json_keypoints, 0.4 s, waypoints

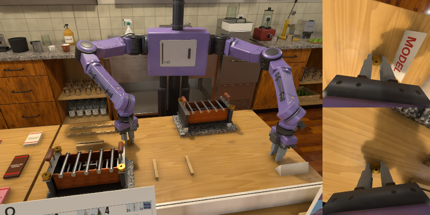R 500 -254 20, 0 -1 -100, 62 -78 0, 24. L 607 389 22, 0 1 -100, 99 16 0, 24. Base. Camera 1268 -112 636, -87 1 -49, 2 100 0
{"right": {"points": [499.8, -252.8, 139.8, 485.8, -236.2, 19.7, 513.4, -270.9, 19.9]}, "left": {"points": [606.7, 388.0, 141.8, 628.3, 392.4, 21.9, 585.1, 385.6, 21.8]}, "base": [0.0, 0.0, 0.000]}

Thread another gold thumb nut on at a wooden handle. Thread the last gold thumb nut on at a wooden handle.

{"right": {"points": [502.0, -218.6, 176.8, 492.2, -214.6, 56.9, 510.0, -223.9, 56.8]}, "left": {"points": [567.7, 353.9, 186.9, 582.0, 364.3, 67.0, 553.5, 346.2, 66.8]}, "base": [-0.1, 0.0, 0.000]}
